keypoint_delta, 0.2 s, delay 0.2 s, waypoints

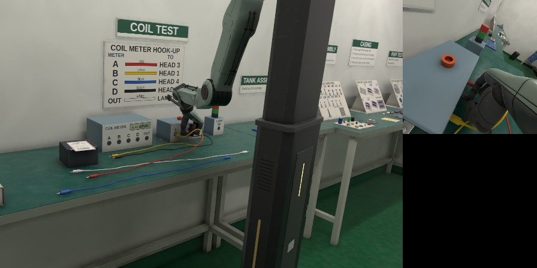R -32 481 1800, -18 98 5, 75 11 66, 0, tips 21 48 128, 26 66 130, 8 54 76, -13 52 67. Base. Camera 510, 2 25 97, 100 -8 0

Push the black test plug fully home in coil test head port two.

R493498504498500500498500500t504514491i502485491m500499501r500500500 B501500500
